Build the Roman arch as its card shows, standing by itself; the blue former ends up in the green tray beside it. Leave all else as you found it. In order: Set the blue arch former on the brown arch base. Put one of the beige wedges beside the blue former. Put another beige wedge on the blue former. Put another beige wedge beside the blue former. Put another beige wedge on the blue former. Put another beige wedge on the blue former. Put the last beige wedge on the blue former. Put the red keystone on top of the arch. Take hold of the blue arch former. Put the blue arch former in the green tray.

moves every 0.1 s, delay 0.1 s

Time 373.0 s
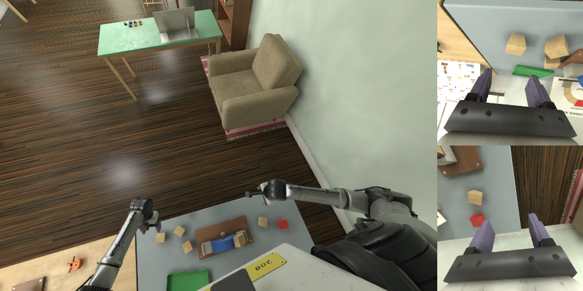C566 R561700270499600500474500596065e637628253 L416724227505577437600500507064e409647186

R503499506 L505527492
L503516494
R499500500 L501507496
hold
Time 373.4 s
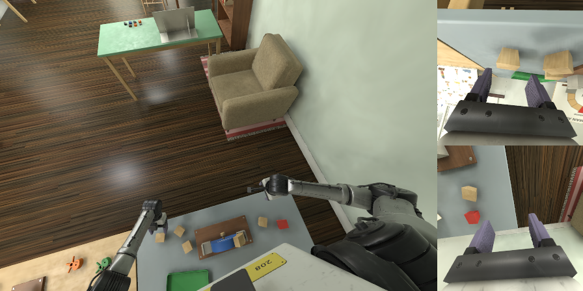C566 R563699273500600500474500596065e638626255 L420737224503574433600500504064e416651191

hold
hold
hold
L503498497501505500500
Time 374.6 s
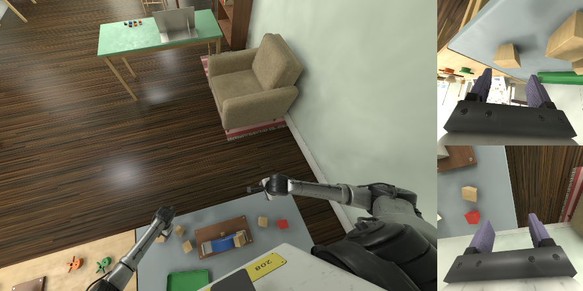C566 R563699273500600500474500596065e638626255 L423735219467579447585500447064e412649185

L505498496502526498500
L505497497502526498500
L505498497502526498500
L504498497502526498500
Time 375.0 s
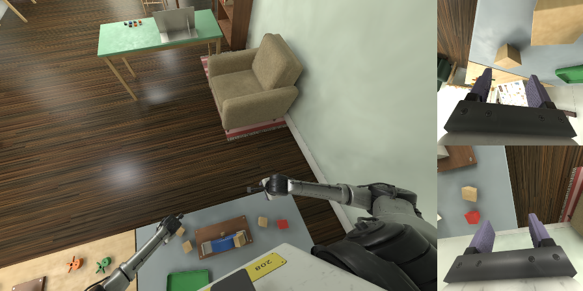C566 R563699273500600500474500596065e638626255 L426734218453581466558500419064e409647182

L505498496501526497500
L505498496501525497500
L505500497501524497500
L502503498501520498500
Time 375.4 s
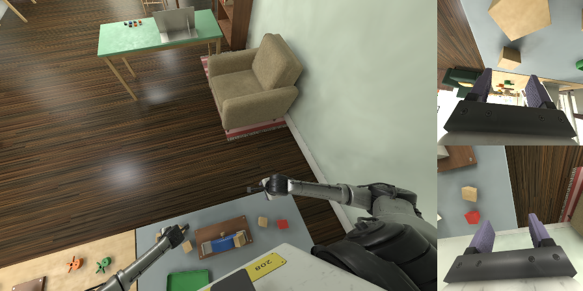C566 R563699273500600500474500596065e638626255 L428733216447584490519500402064e404644179

L498507499500515499500
L496509499500508499500
L495508500500503499500
L497505500
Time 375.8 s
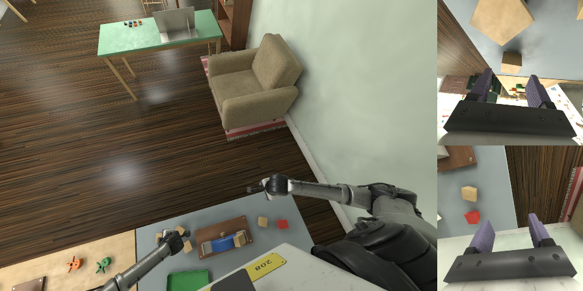C566 R563699273500600500474500596065e638626255 L427736216447585498504500400064e403643178

L499501500
hold
hold
hold
L495510499
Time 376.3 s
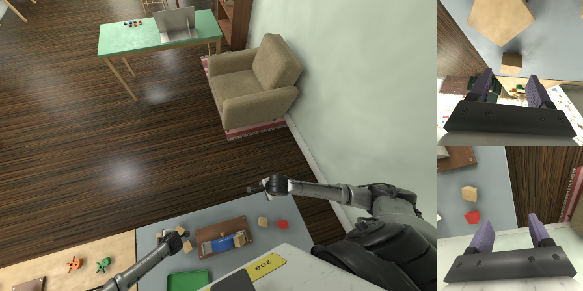C566 R563699273500600500474500596065e638626255 L426737216447585498504500400064e403643178

L489519498
L485524498
L485525499500500500460
L488520499500500500460
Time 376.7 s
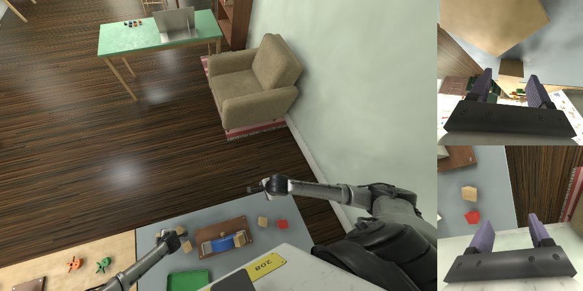C566 R563699273500600500474500596065e638626255 L420746215447585498504500400064e406645180

L492513500500500500460
L496506500
hold
L500500500500500500460
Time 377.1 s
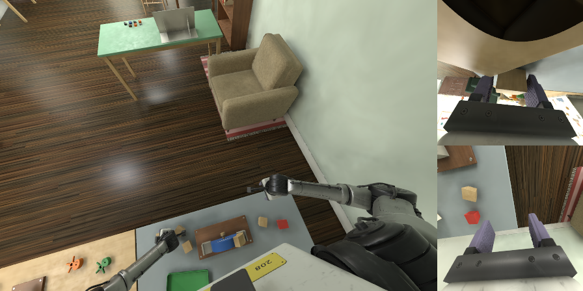C566 R563699273500600500474500596065e638626255 L418750215447585498504500400052e407646181

L500500500500500500460
L500500500500500500490
L500500500500500500490
L500500500500500500490
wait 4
L500488500
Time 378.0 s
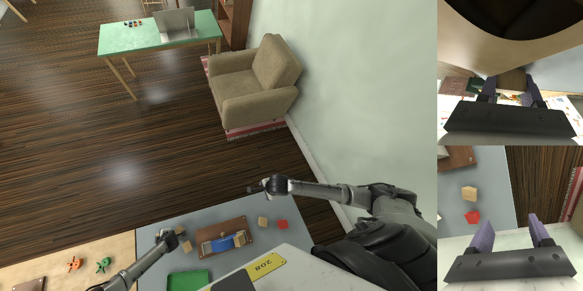C566 R563699273500600500474500596065e638626255 L418750215447585498504500400043e407646181

L503476499500500499500e483488495
L516472497500499494500
L532475495501498487500
L542481493501497481500
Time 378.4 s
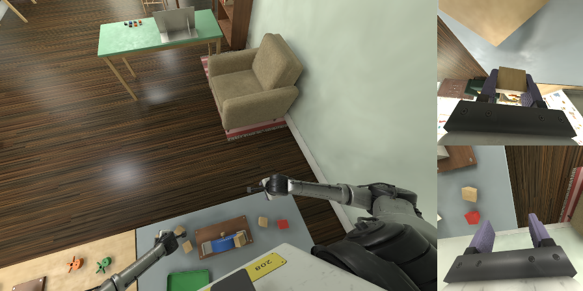C566 R563699273500600500474500596065e638626255 L426739214456590497506500400043e401641177

L542486492502496477500
L540488493502495475500
L540488493503496474500
L542489494503496474500
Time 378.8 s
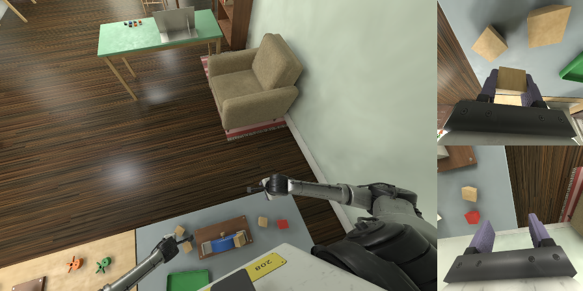C566 R563699273500600500474500596065e638626255 L443733211489599499512500401043e397637172

L542489494503496474500
L542488494504496474500
L541488494505496475500
L542489493505495475500
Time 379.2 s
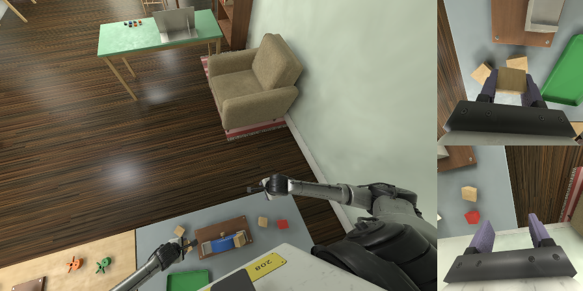C566 R563699273500600500474500596065e638626255 L461728208526596505518500402043e396635167

L542489494505496474500
L542490494505496474500
L541492494506496476500
L540501494505496480500
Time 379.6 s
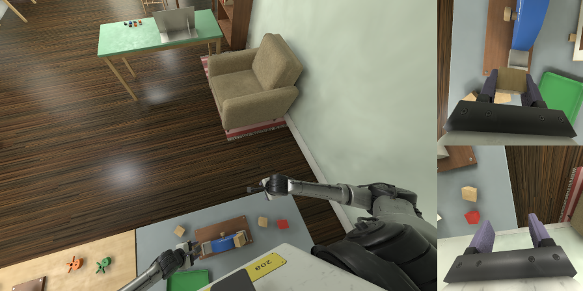C566 R563699273500600500474500596065e638626255 L478724205558580514524500403043e397636167

L536509495504497485500
L524514497502499492500
L512514498501500497500
L503509499
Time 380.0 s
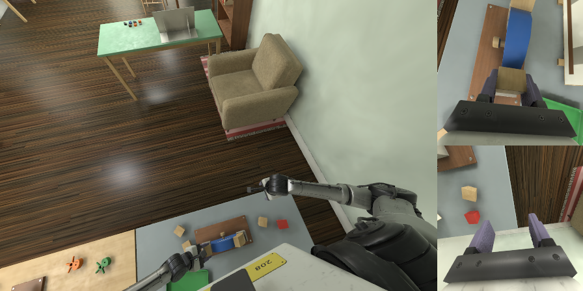C566 R563699273500600500474500596065e638626255 L489729204569570518526500403043e402641171

hold
hold
L500500499
L500501499
L500507500
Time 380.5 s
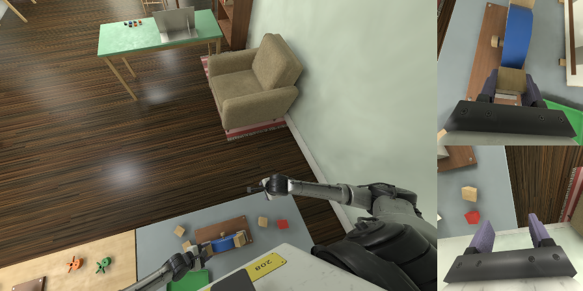C566 R563699273500600500474500596065e638626255 L490730204569570518526500403043e403642172

L499512501
L499512501
L500508500
L501505500
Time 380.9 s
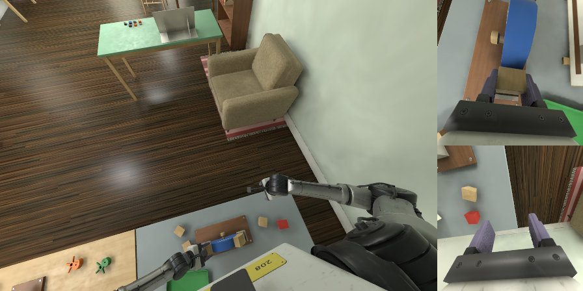C566 R563699273500600500474500596065e638626255 L489735204569570519526500403043e404644176

L501503500500500500521
hold
hold
hold
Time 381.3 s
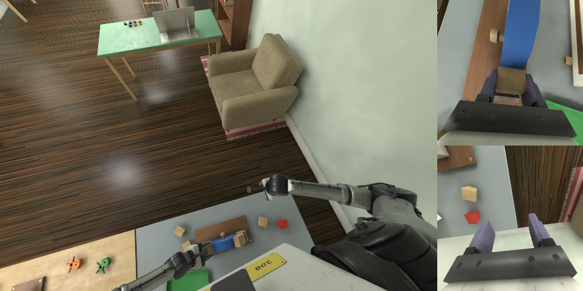C566 R563699273500600500474500596065e638626255 L490736204569570519526500403049e405644176

hold
hold
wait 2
L490490497
L481480495500499501500
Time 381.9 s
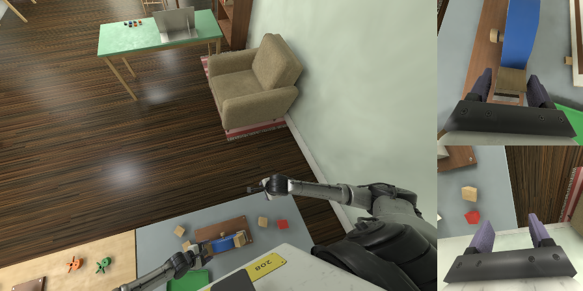C566 R563699273500600500474500596065e638626255 L490736204569570519526500403064e405644176

L478481496498493504500
L482486498497488507500e502489450
L484491500496484510500e513492445
L483495505494480513500e525497445
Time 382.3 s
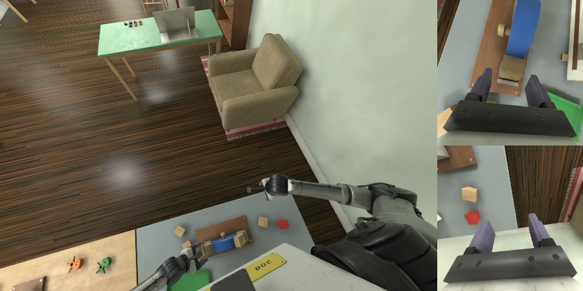C566 R563699273500600500474500596065e638626255 L482728202563574523535499406064e401638163

L484499505492477514500e534500450
L485501505491476514500e537503459
L485501505490476513500
L486501505489476512500
